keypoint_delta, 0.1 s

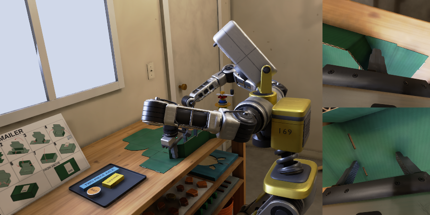R 106 607 1398, -1 100 1, -62 0 -78, 93. L 9 593 1170, 7 99 15, -61 16 -78, 0. Base. Camera 622, -3 29 96, 100 10 0

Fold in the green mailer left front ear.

R501518501502500504499500494 L498500541509500491509500491 B500500500
